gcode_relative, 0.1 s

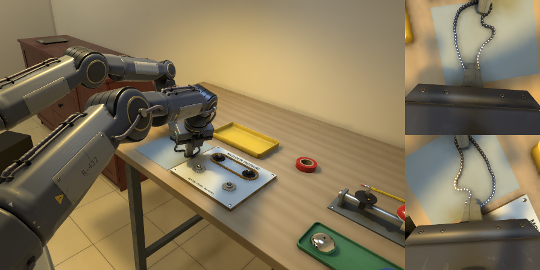R 632 202 17, 9 37 -92, 97 -24 0, 0. L 654 325 17, -3 -39 -92, -100 8 0, 0. Camera 168 -481 510, 53 71 -46, 81 -59 4

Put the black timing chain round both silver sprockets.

T1 G91 G1 X-3.5 Y-0.2 Z0.3 A-0.8 B0.2 C1.0 S26.0
T2 G91 G1 X-2.4 Y1.3 Z0.3 A0.8 B-0.1 C-1.5 S26.0
